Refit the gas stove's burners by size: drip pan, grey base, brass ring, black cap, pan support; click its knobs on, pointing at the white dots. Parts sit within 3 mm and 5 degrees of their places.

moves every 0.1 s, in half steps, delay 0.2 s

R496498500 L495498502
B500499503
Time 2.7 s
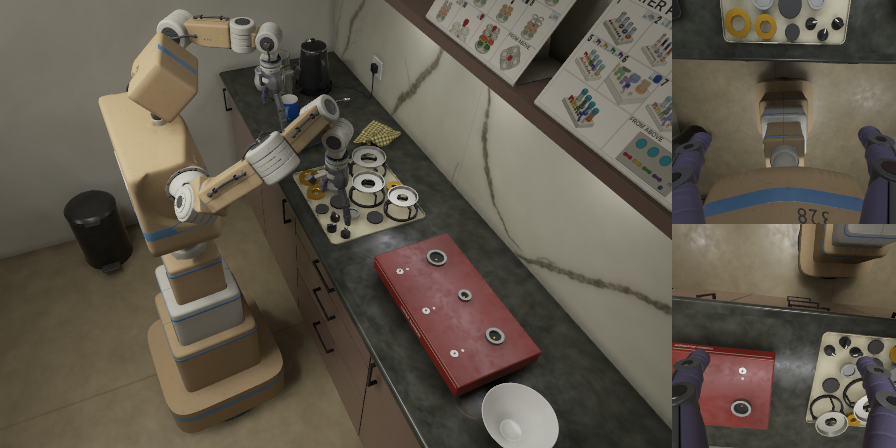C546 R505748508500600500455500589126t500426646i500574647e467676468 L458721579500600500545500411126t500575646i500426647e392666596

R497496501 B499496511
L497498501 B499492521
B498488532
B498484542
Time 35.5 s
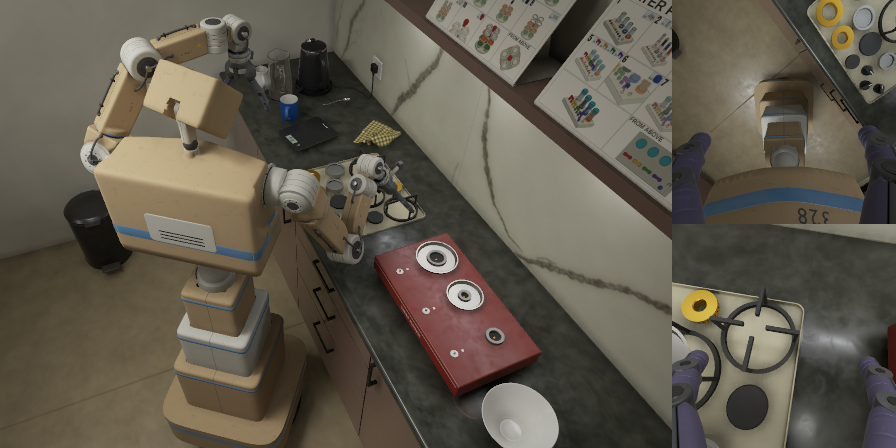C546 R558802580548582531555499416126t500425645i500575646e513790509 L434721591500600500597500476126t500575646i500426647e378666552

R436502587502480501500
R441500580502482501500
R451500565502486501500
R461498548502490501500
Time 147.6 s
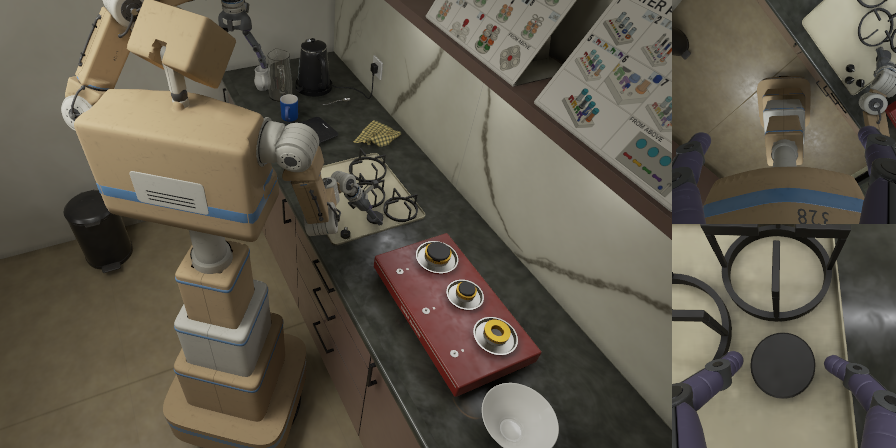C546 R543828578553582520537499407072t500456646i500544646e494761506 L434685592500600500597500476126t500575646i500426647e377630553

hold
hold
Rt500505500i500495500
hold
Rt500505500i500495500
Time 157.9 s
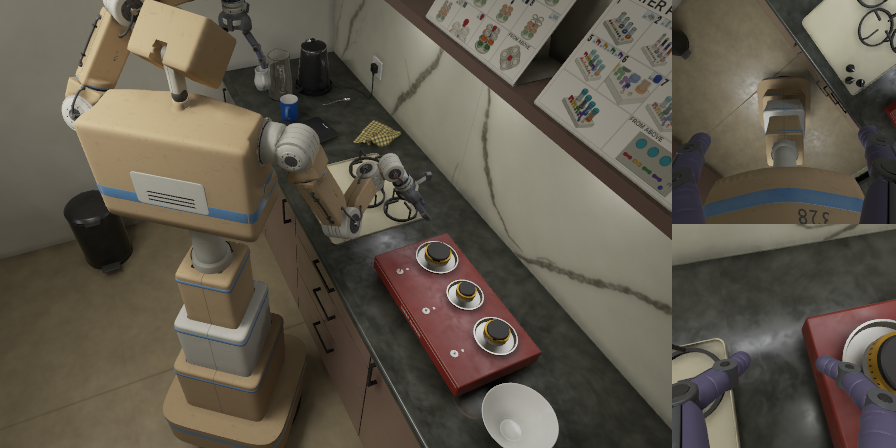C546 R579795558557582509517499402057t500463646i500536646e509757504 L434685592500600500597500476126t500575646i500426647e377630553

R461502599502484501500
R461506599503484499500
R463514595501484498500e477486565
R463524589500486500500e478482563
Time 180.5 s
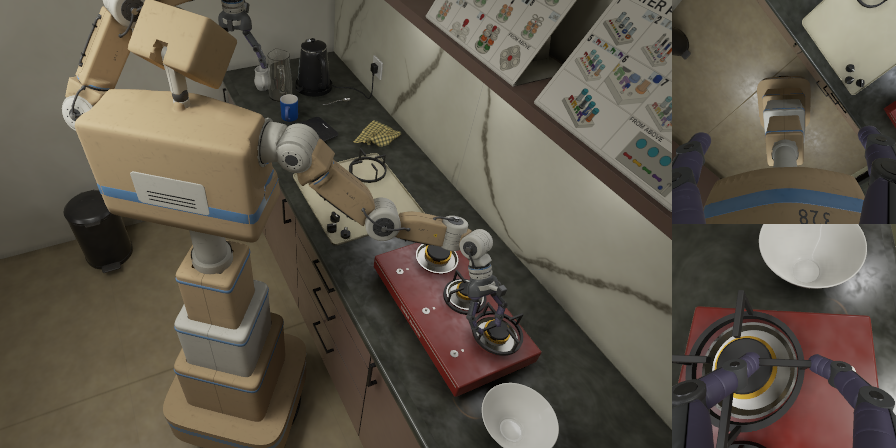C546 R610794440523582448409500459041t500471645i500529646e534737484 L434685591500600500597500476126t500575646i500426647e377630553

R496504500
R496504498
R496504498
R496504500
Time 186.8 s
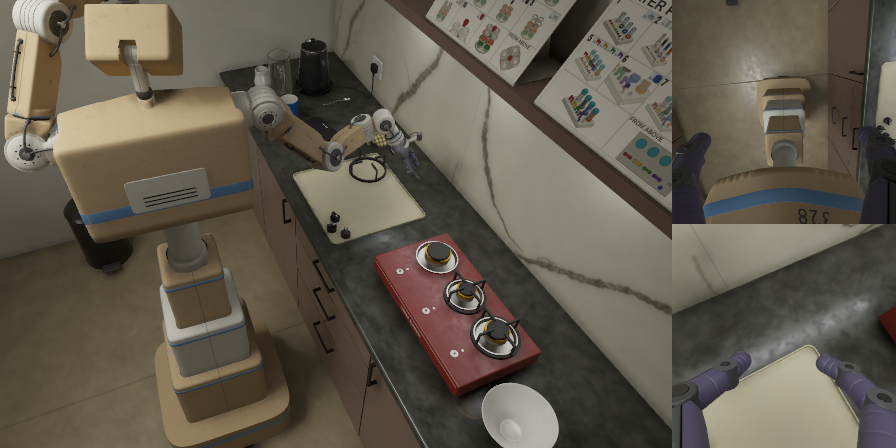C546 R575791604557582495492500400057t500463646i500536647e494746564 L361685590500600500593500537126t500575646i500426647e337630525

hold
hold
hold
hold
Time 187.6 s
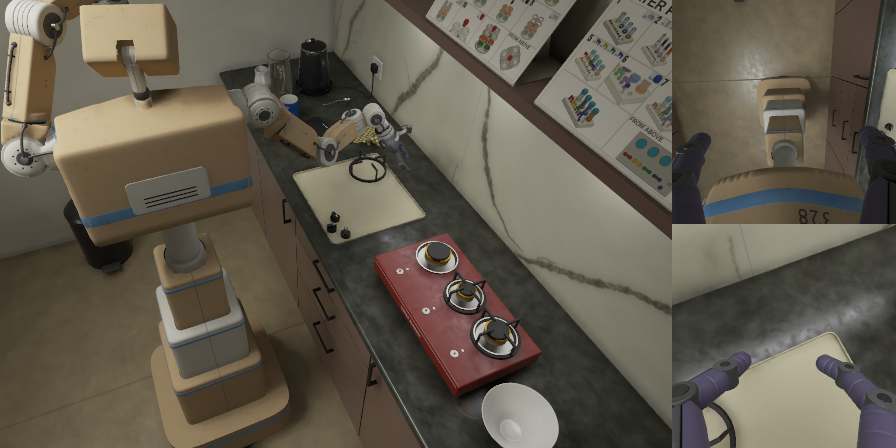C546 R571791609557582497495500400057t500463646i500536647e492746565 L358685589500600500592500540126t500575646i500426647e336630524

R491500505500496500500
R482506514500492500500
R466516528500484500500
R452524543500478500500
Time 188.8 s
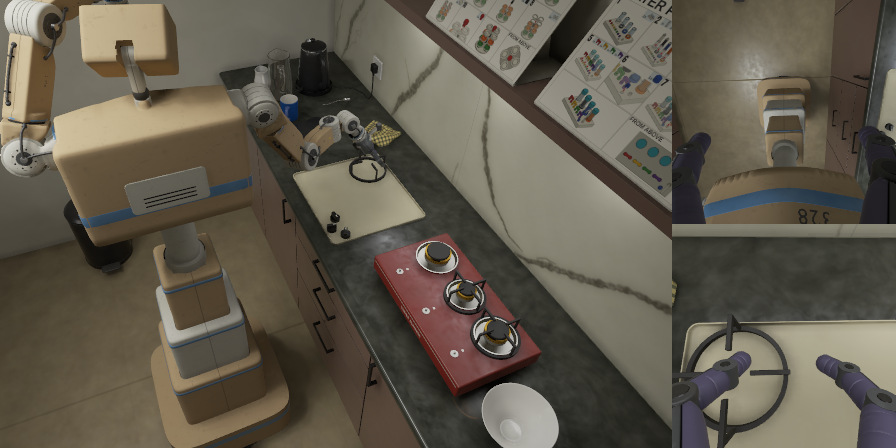C546 R547807635553582521537499407057t500463646i500536647e477753569 L358685589500600500592500540126t500575646i500426647e336630524

R491500505
R496498498
hold
hold
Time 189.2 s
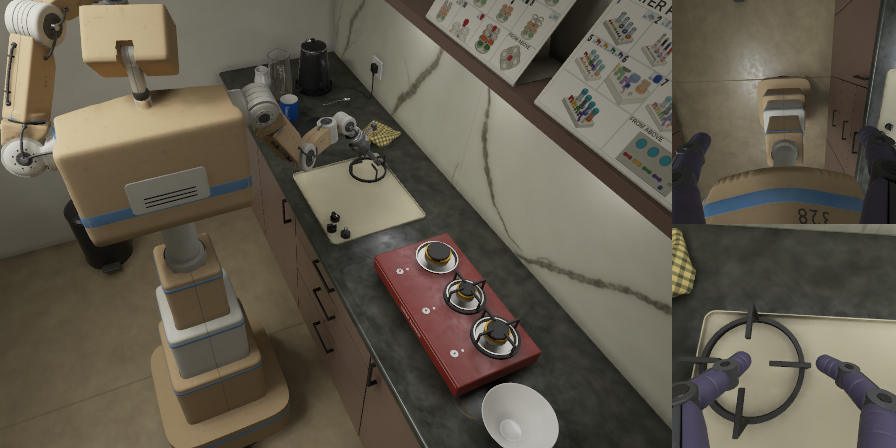C546 R544808638552582524541500409057t500463646i500536647e476754569 L358685589500600500592500540126t500575646i500426647e336630524

R503504493500502500500
R505514489
R505528489500502500500
R504538491
R501532494
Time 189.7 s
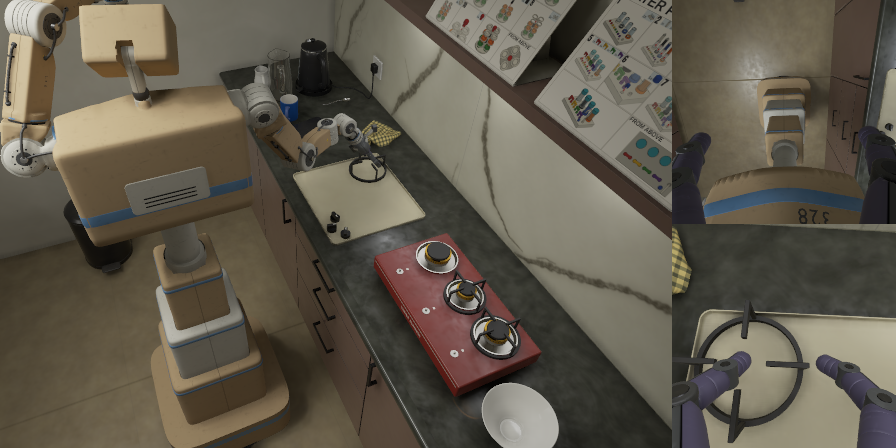C546 R545811637552582523540500409057t500463646i500536647e476753570 L358685589500600500592500540126t500575646i500426647e336630524

R498518495
R497506496
hold
hold
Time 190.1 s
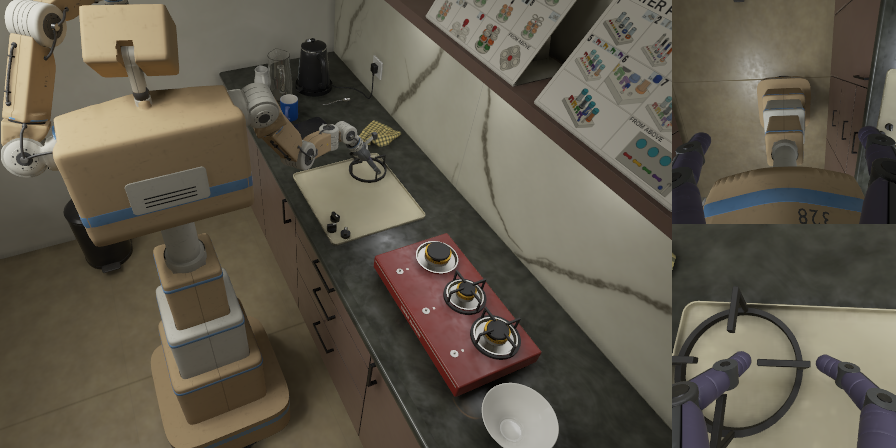C546 R546818636552582523540500408057t500463646i500536647e475753571 L358685589500600500592500540126t500575646i500426647e336630524

Rt500505500i500495500
hold
Rt500505500i500495500
Rt500505500i500495500
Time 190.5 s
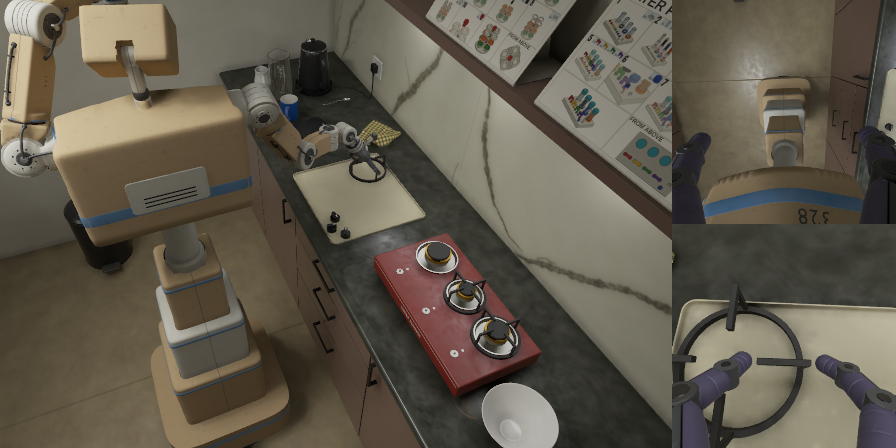C546 R546818636552582523540500408051t500466646i500534647e475753571 L358685589500600500592500540126t500575646i500426647e336630524

Rt500505500i500495500
Rt500501500i500495500
Rt500512497i500481495
Rt500525491i500463484
Rt500536484i500451473
hold
Rt500536484i500452474
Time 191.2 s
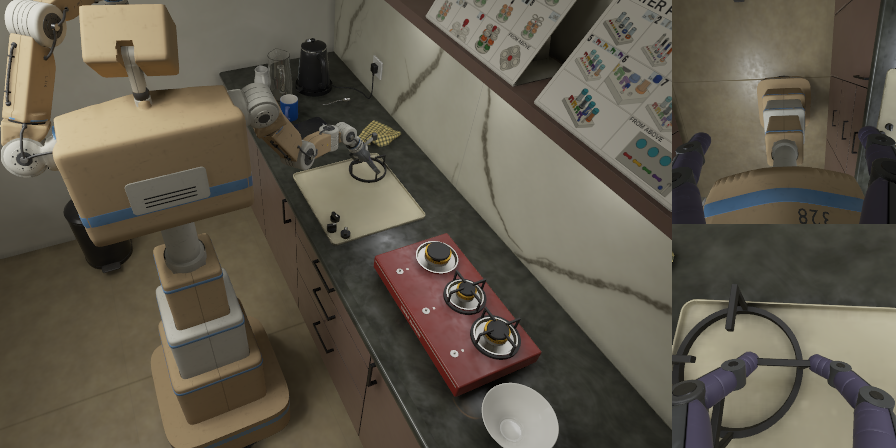C546 R546818636552582523540500408041t500471645i500528646e475753571 L358685589500600500592500540126t500575646i500426647e336630524

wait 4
R499494497
hold
hold
R499490497
R500484496
R500476491500502500500
R501466485500504500500
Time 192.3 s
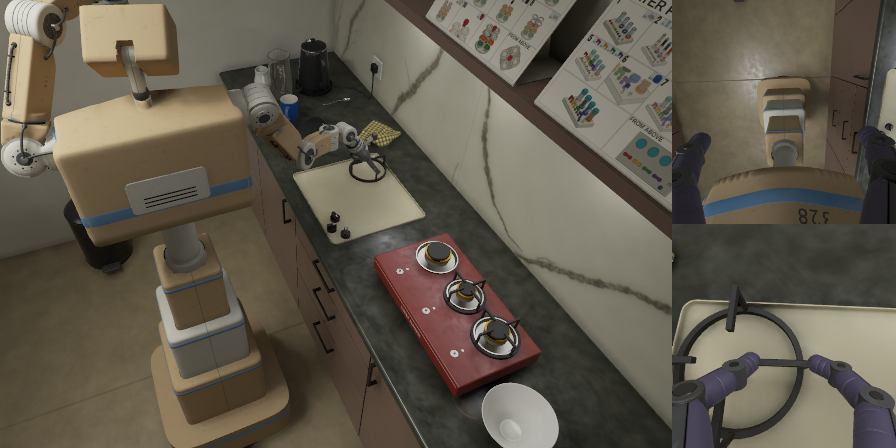C546 R546817636552582523540500408041t500471645i500528646e475753571 L358685589500600500592500540126t500575646i500426647e336630524

R503452475503508499500
R508442461503512499500
R513438446500518500500e520504468
R515440432500522500500
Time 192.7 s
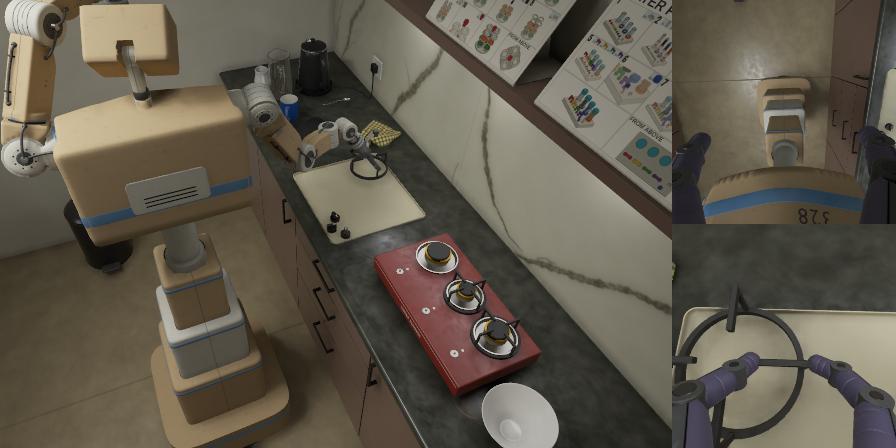C546 R547810633554582521536500407041t500471645i500528646e475755566 L358685589500600500592500540126t500575646i500426647e336630524

R520444418500528500500
R521450410500532500500
R524458405500536500500
R525464403500536500500
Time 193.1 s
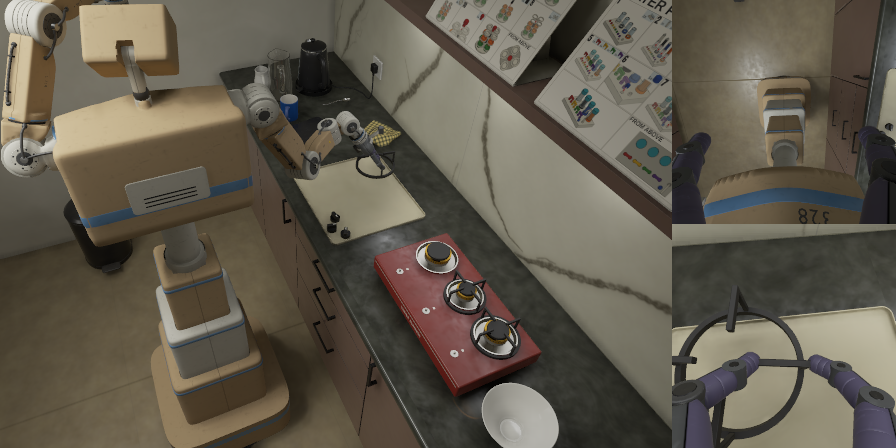C546 R550798617556582511519500402041t500471645i500529646e483755556 L358685589500600500592500540126t500575646i500426647e336630524

R524468400500538500500
R525470399500538500500
R526470401500538500500e552464448
R525470403500538500500e544464446
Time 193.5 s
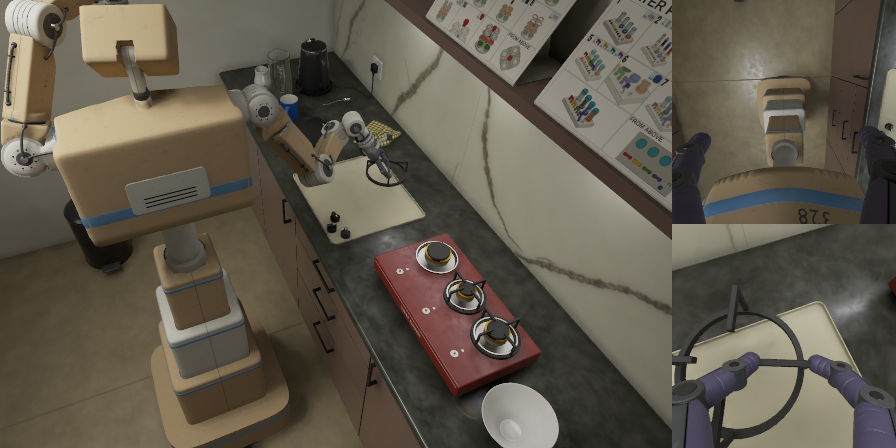C546 R556792596557582496493500400041t500471645i500528646e495749545 L358685589500600500592500540126t500575646i500426647e336630524

R526470401500538500500e537466451
R525472403500538500500e527472458
R525472403498538499500e520474459
R523472402498538499500
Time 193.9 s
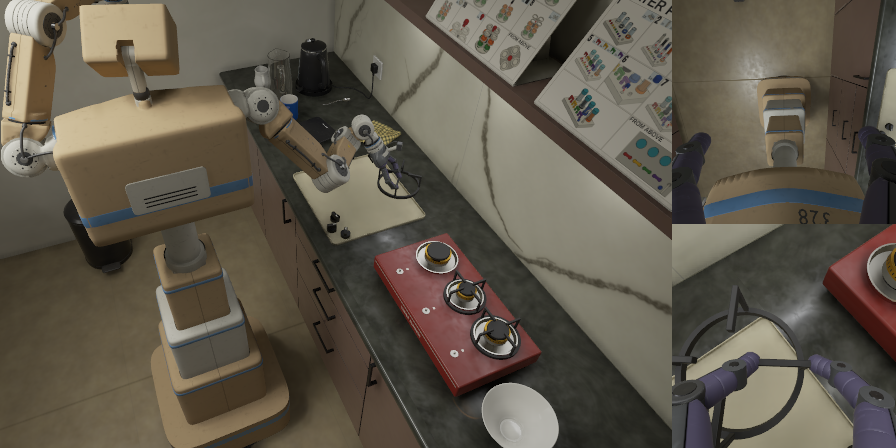C546 R561787575554582481466501406041t500471645i500528646e503742532 L358685589500600500592500540126t500575646i500426647e336630524

R523470402500538500500
R525470403500538500500e505486471
R525474403500536500500
R522476404500536500500
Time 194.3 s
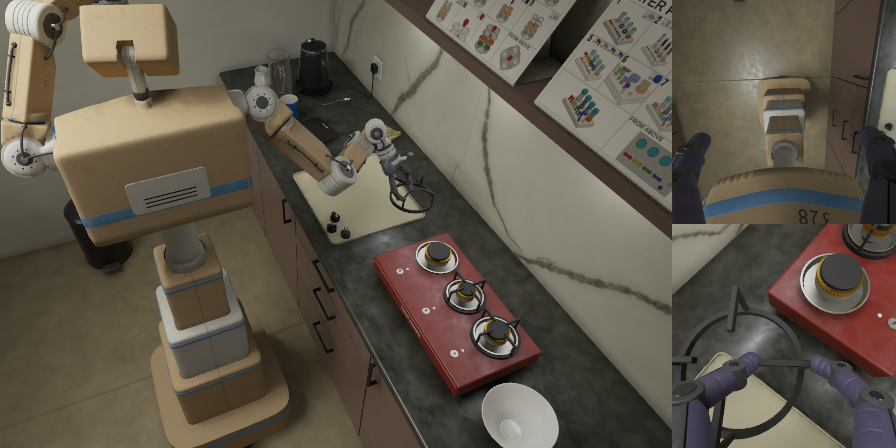C546 R567781554546582466441500419041t500471645i500528646e505737524 L358685589500600500592500540126t500575646i500426647e336630524

R524480400501536498500
R526488406499534497500
R523502411498532499500
R521516421498528499500
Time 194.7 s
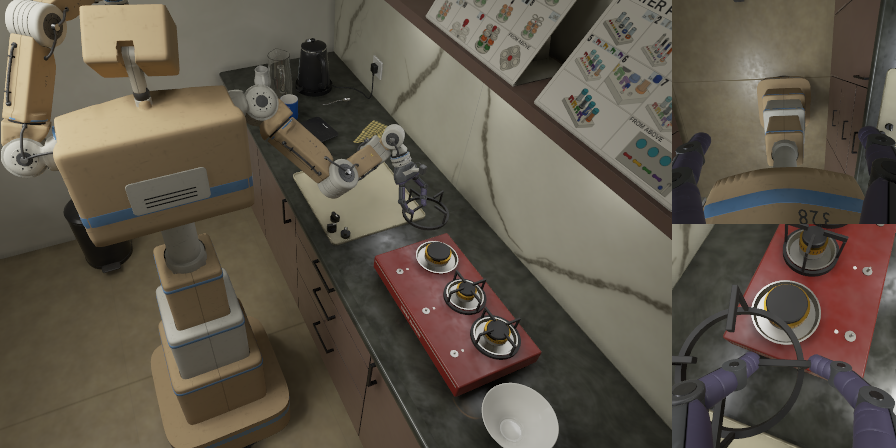C546 R572777533535582455421500438041t500471645i500528646e506735520 L358685589500600500592500540126t500575646i500426647e336630524

R515530436499522497500
R511540450499516497500
R507546468499510497500
R502546481499506497500
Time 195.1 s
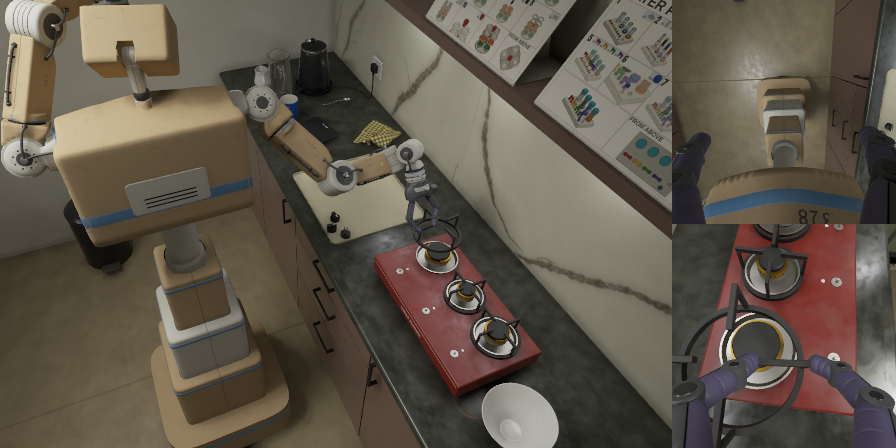C546 R576783517525582449411499455041t500471645i500528646e504739526 L358685589500600500592500540126t500575646i500426647e336630524

R500538491
R499526497
R497514501
R497506501
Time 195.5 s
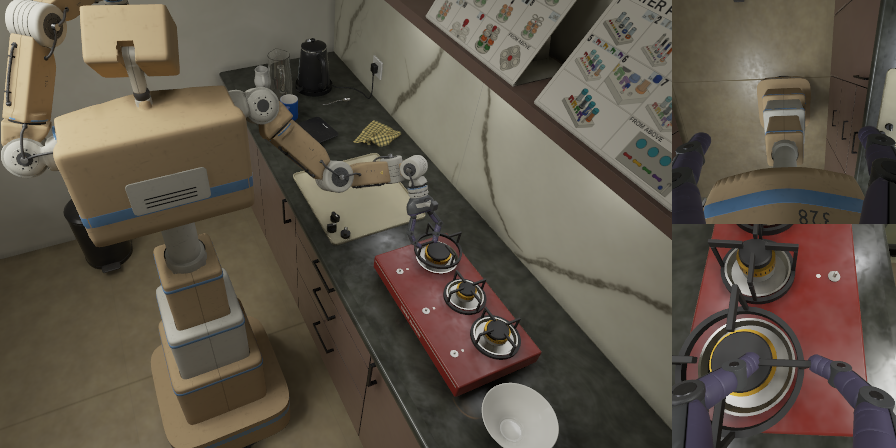C546 R577793513523582447409499459041t500471645i500528646e502742532 L358685589500600500592500540126t500575646i500426647e336630524

R498500499
hold
hold
hold
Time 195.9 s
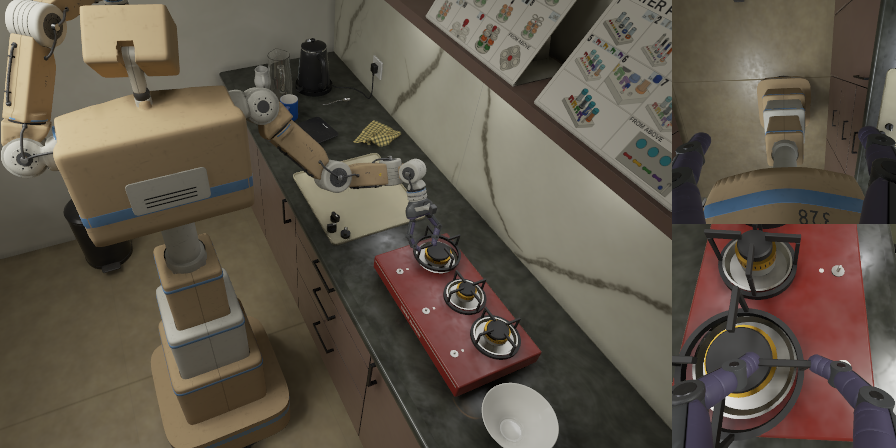C546 R577795513523582447409500459041t500471645i500528646e502743533 L358685589500600500592500540126t500575646i500426647e336630524

hold
hold
R496496498
hold
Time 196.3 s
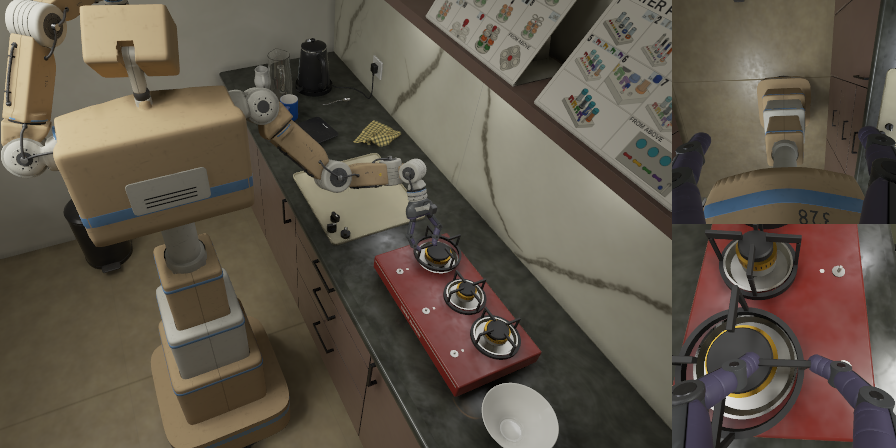C546 R577795513523582447409500459041t500471645i500528646e502743533 L358685589500600500592500540126t500575646i500426647e336630524

R498496499
R498496499
hold
hold
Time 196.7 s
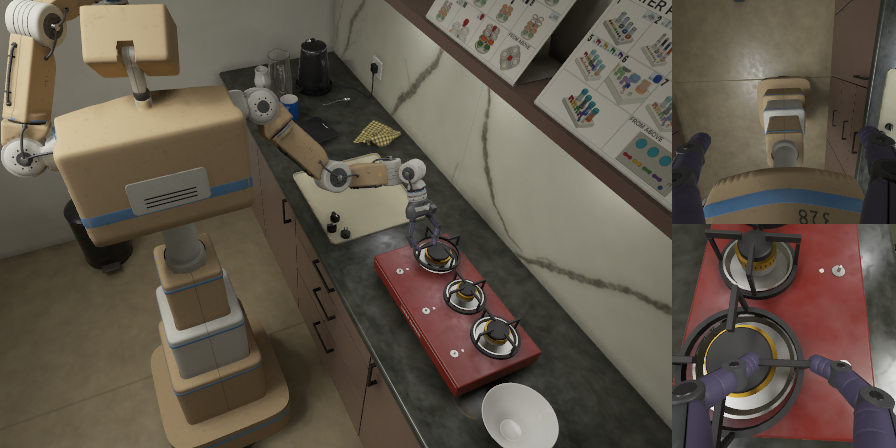C546 R577795513523582447409500459041t500471645i500528646e502743533 L358685589500600500592500540126t500575646i500426647e336630524

R498496495
R498498490
R498500490501498498500
R497500492
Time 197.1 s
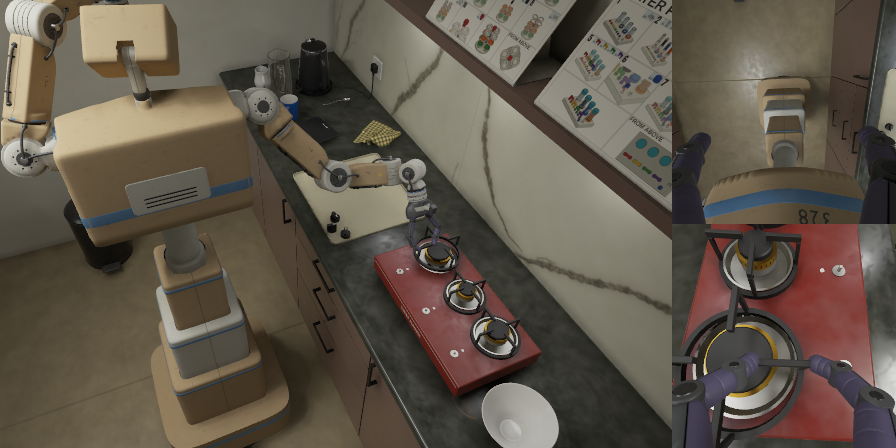C546 R577795513523582447409500459041t500471645i500528646e502743533 L358685589500600500592500540126t500575646i500426647e336630524

R498502495
R497504496
R498506499
R498506499
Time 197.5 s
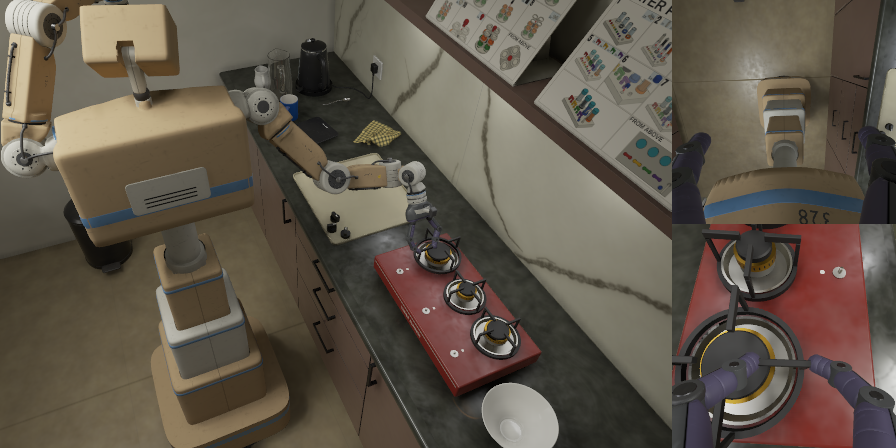C546 R577796511524582448409500458041t500471645i500528646e501744533 L358685589500600500592500540126t500575646i500426647e336630524

R498504499
R496504498
R496504498
R499504497t500527490i500461483
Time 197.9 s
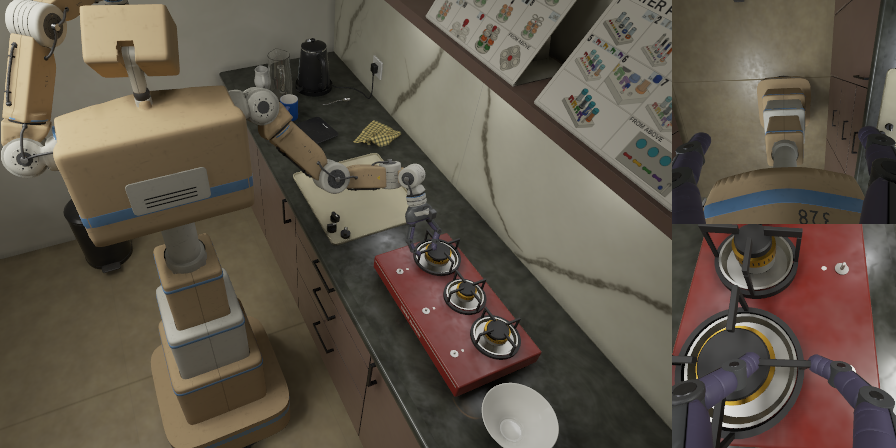C546 R577799512524582448409500458041t500471645i500528646e501744534 L358685589500600500592500540126t500575646i500426647e336630524

R499502497t500510498i500486497
Rt500499500i500501500
Rt500497500i500503500
Rt500495500i500504500
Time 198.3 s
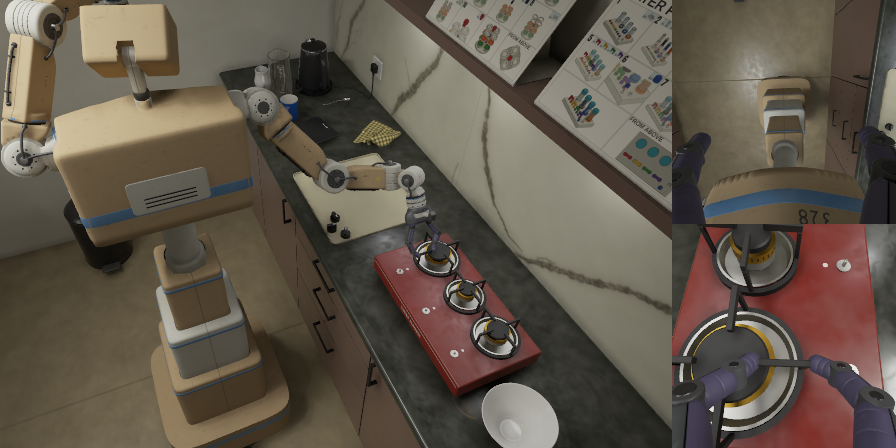C546 R577800511524582448409500458042t500470645i500529646e501744534 L358685589500600500592500540126t500575646i500426647e336630524

Rt500494500i500505500
Rt500496500
hold
Ri500501500
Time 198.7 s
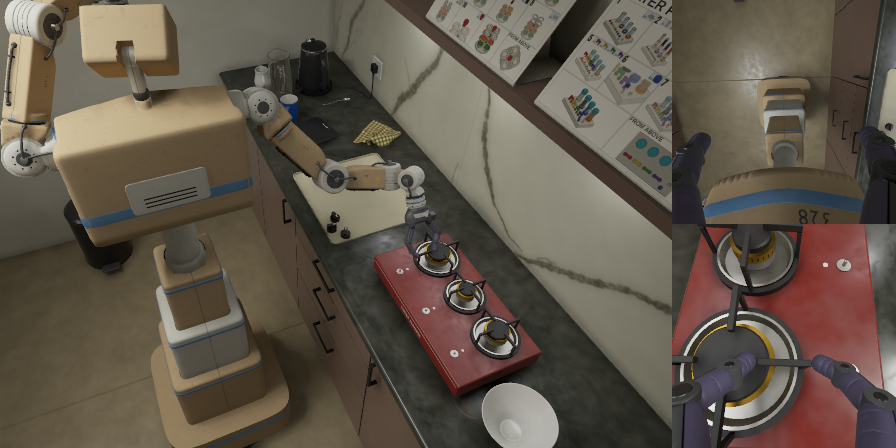C546 R577800512524582448409500458053t500465646i500534647e500744534 L358685589500600500592500540126t500575646i500426647e336630524

hold
hold
R497484501
R496470505502500501500t500505501i500494500
R486460520504498500500t500512501i500488500
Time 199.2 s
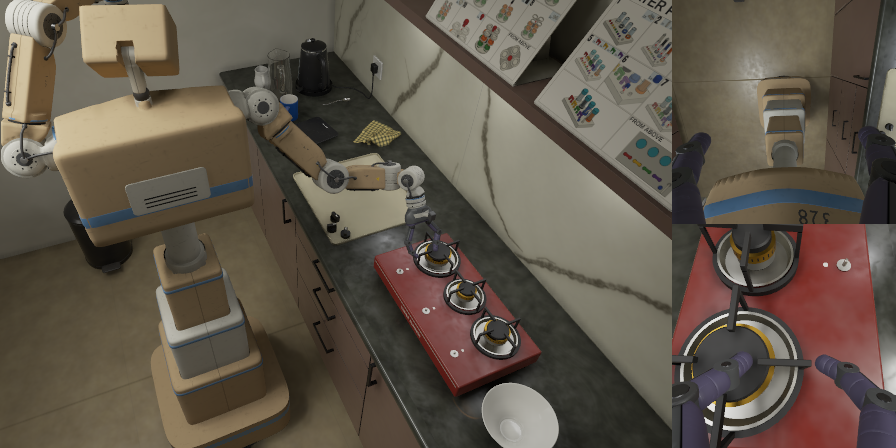C546 R577799512525582448409501458055t500464645i500536647e501744534 L358685589500600500592500540126t500575646i500426647e336630524

R476458540507498499500i500488500
R464474565511496501500t500512500i500488500
R455494583514494503500t500505498i500493498
R448512588518492504500t500516494i500477492e487510494
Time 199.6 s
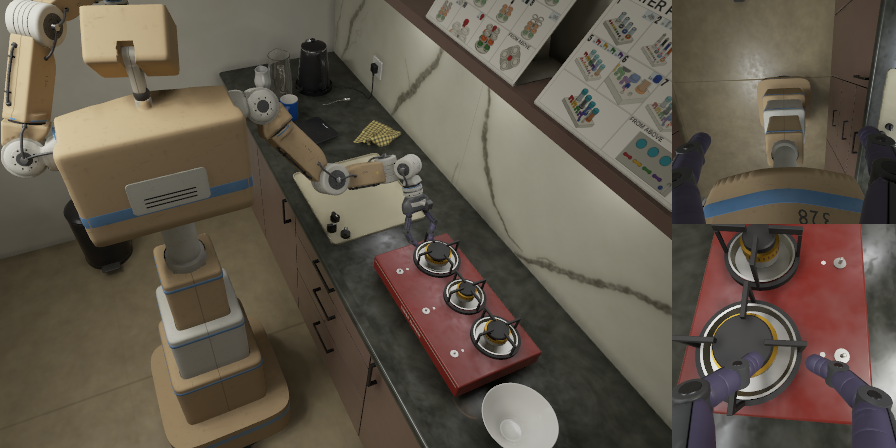C546 R573792521526584453410503456032t500476646i500524647e500744529 L358685589500600500592500540126t500575646i500426647e336630524

R443522590518492504500t500505498i500493498e479518498
R439526584519492507500t500515495i500479492e471524504
R434528581521490508500t500499502i500501502
R427530578520490510500t500494503i500509504
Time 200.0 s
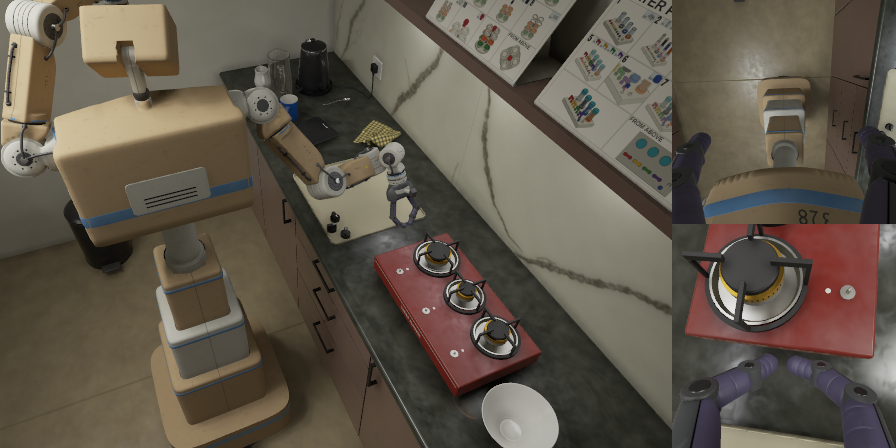C546 R561797541526590465413507451006t500487643i500510642e496747527 L358685589500600500592500540126t500575646i500426647e336630524

R423530572519490511500t500490504i500514506
R418530563519490511500
R414530558520490514500e447532508
R408530551518488518500e442532510
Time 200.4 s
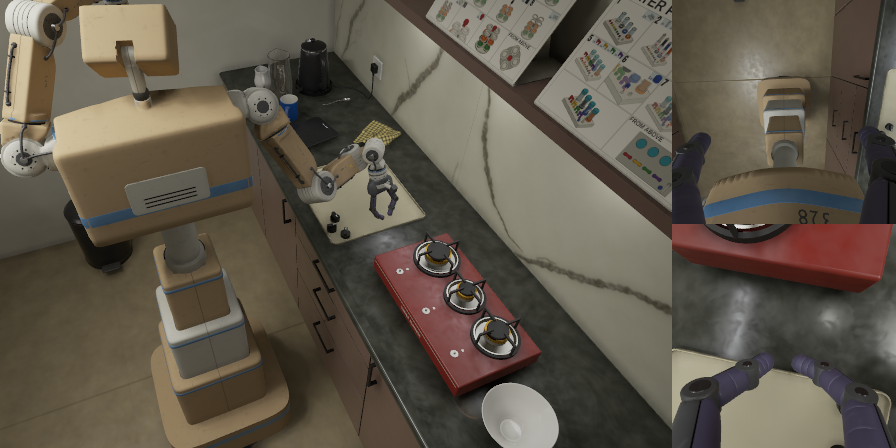C546 R545804558522595480417508445020t500481646i500517646e489752528 L358685589500600500592500540126t500575646i500426647e336630524

R407528546515488519500e446528510
R407528541514486518500e446524510
R409528536514486518500
R420524528512486517500
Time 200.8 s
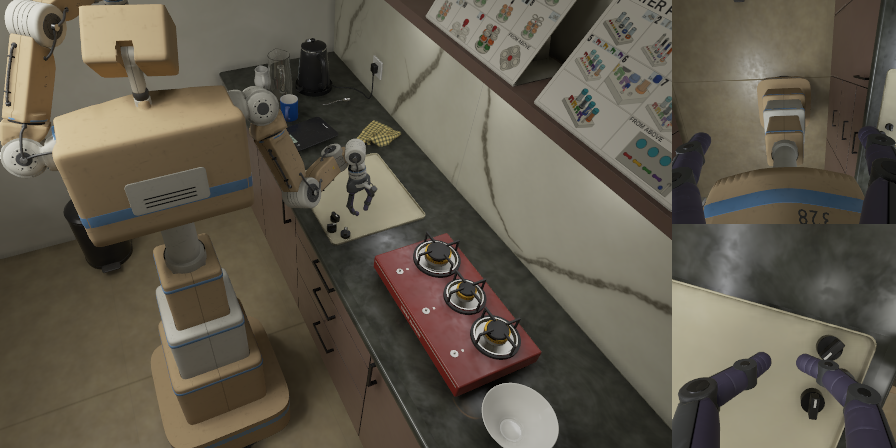C546 R524811569511599493421504438022t500481646i500519647e477758529 L358685589500600500592500540126t500575646i500426647e336630524

R434518521508488515500
R455512514505492509500
R473506505502494505500
R487500500
